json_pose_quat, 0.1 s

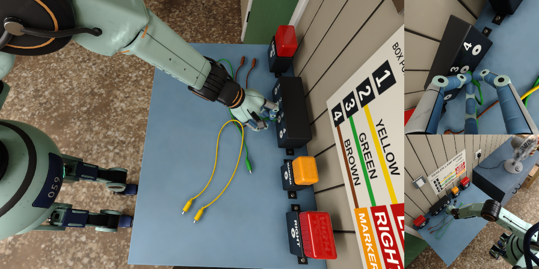R 681 204 48, 74 0 -67, -67 -2 -74, 6, tips 0 -9 144, 12 3 145, -12 4 145. Base. Camera 491 -103 628, -1 39 -92, 100 4 0
{"arm": {"position": [0.681, 0.204, 0.048], "rotation": [0.286, -0.650, 0.641, -0.291], "gripper": 0.006, "thumb": [0.000, -0.009, 0.144], "index": [0.012, 0.003, 0.145], "middle": [-0.012, 0.004, 0.145]}, "base": [0.000, 0.000, 0.000]}

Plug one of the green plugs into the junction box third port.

{"arm": {"position": [0.684, 0.205, 0.048], "gripper": 0.000, "thumb": [0.000, -0.008, 0.143], "index": [0.003, 0.001, 0.141], "middle": [-0.003, 0.002, 0.141]}}
